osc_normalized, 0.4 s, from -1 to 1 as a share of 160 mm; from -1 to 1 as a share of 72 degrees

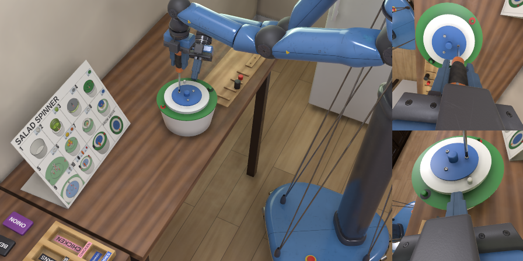R 558 -257 132, 27 78 -57, 95 -32 1, 0. L 615 -170 276, 2 -1 -100, 87 -50 2, 30. Base. Camera 652 1219 1458, -5 -67 -74, -100 6 0

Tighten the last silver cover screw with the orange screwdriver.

[0.000, 0.000, 0.000, 0.000, 0.000, 0.000, 1.00, 0.011, -0.002, -0.001, 0.010, -0.011, -0.694, 0.99, 0.000, 0.000, 0.000]
